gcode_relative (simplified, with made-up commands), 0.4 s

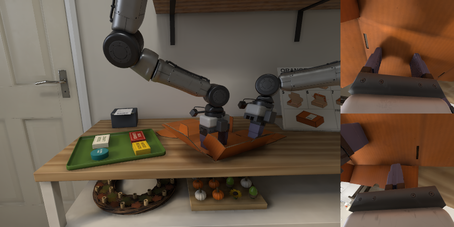R 234 -52 45, -12 23 -97, 45 -85 -26, 0. L 248 85 15, 0 0 -100, 47 -88 0, 70. Base. Camera -381 241 288, 97 0 -25, -1 -100 -3

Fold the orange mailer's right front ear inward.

T1 G91 G1 X18.5 Y-6.2 Z7.1
T2 G91 G1 X0.0 Y0.0 Z0.0 A0.0 B0.0 C0.0 S69.6
